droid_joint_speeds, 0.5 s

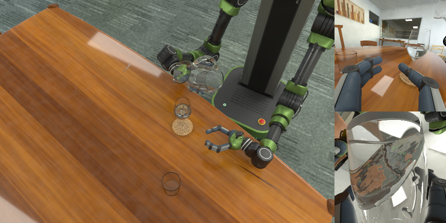R joints 21 16 117 78 -87 -97, 528 -143 986, -2 95 31, -81 -20 56, 107, tips 0 -64 145, 12 62 147, -12 59 147. L joints 0 37 64 96 -103 9, 717 -16 863, 44 -90 7, -90 -44 0, 35, tips 0 27 145, 12 -26 147, -12 -26 146. Torso joints 358. Camera 1304 181 2092, -43 -29 -86, -51 86 -4

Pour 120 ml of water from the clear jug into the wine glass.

[0.17, -0.10, 0.16, -0.31, 0.20, -0.16, 0.27, 0.000, 0.000, 0.000, 0.000, 0.000, 0.000, 0.000, 0.000, 0.000, 0.00, 0.00, 0.00, 0.00, 0.00, 0.00, 0.72, 0.000, 0.000, 0.000, 0.000, 0.000, 0.000, 0.000, 0.000, 0.000, 0.000]
